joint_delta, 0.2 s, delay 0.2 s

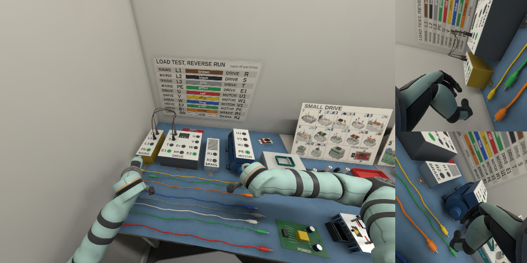R joints 43 62 -57 138 73 -133 129, 380 -251 100, -5 -26 -96, 98 -22 0, 10, tips 15 23 90, 15 55 92, 6 37 62. L joints 15 17 -23 120 1 -93 42, 493 217 99, 36 46 -81, -93 16 -33, 10, tips 15 -24 91, 14 -56 92, 5 -37 63. Torso joints 266. Base. Head -7 36. Camera 132 -11 602, 74 -10 -66, -12 -99 1

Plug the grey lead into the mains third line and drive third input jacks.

R449494411467459395545501t501500500i500501500m500500500 L511476533444631402407500t500500500i500500500m500500501 B500500500
